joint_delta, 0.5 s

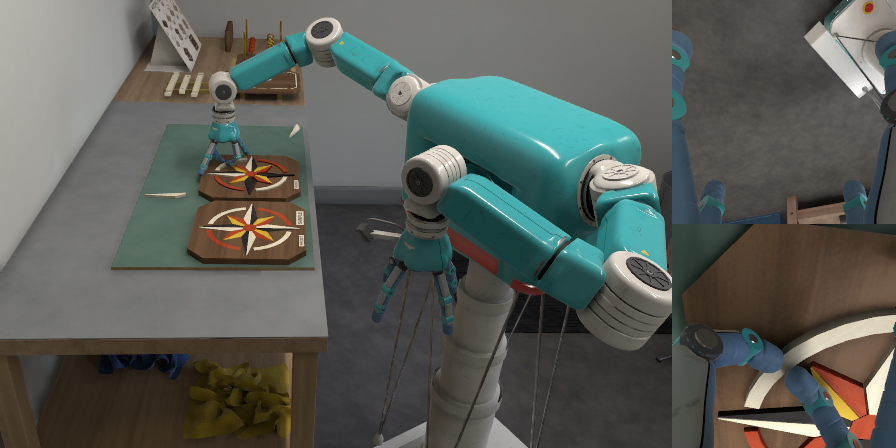R joints 32 103 -62 76 113 -63 -133, 312 -705 29, 0 0 -100, -39 92 0, 7, tips 0 -10 111, 87 0 116, 0 10 112, -91 0 113. L joints 77 57 -50 113 -82 106 -16, 405 206 198, 0 0 -100, 0 -100 0, 126, tips 0 73 123, 73 0 123, 0 -73 123, -73 0 123. Torso joints 446. Base. Camera 972 802 793, -49 -71 -50, -84 54 5

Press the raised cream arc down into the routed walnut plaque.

R528515504508404366538519t500490500i508500493m500509500r496500497 B500500500
